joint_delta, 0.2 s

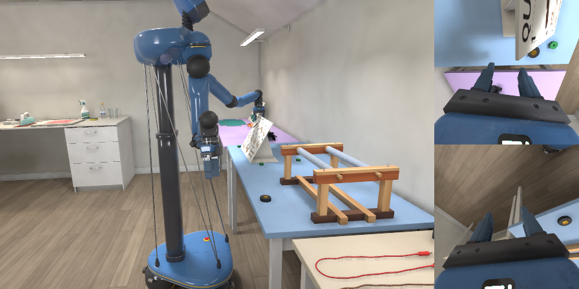R joints 83 -6 129 0 -111 -57, 121 -548 996, 3 -22 -98, 44 88 -18, 60. L joints 41 47 56 4 -100 36, 557 611 1024, 7 -2 -100, -97 23 -7, 52. Torso joints 770. Base. Camera 91 -1612 1371, 5 97 -23, 100 -6 -3

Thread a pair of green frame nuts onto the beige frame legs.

L534440573496479536500 B500500500
